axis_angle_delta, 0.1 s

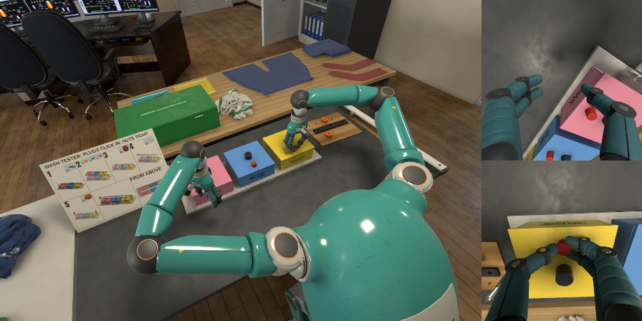R 503 -112 110, -1 1 -100, 1 100 1, 9, tips 0 -13 144, 12 13 146, -12 13 146. L 425 331 125, 0 0 -100, 91 42 0, 59, tips 0 38 146, 12 -37 147, -12 -38 147. Base. Camera -131 398 850, 66 -25 -71, -44 -89 -9

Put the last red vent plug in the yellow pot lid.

right position: 0.0 0.0 0.5; rotation: -0.79 -0.55 0.27 0.2; gripper: 0.0; thumb: 0.0 3.3 -2.0; index: 0.0 -2.6 -1.3; middle: 0.0 -2.5 -1.2
left position: 0.0 0.0 0.0; gripper: 5.9; thumb: 0.0 0.0 0.0; index: 0.0 0.0 0.0; middle: 0.0 0.0 0.0
base: 0.0 0.0 0.0
